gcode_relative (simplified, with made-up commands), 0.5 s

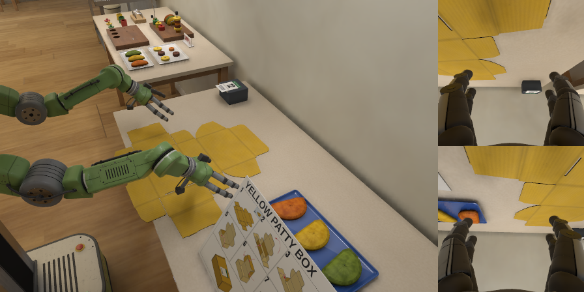R 717 -313 922, 69 13 -71, -19 98 0, 126, tips 18 -74 147, 18 74 147, -18 74 147, -18 -74 147. L 689 171 921, 71 -6 -71, 8 100 0, 126, tips 18 74 147, 18 -74 147, -18 -74 147, -18 74 147. Base. Camera 428 -913 1618, 33 69 -65, 90 -44 0

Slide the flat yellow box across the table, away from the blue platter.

T1 G91 G1 X0.1 Y0.6 Z-19.8
T2 G91 G1 X0.2 Y0.1 Z-19.8
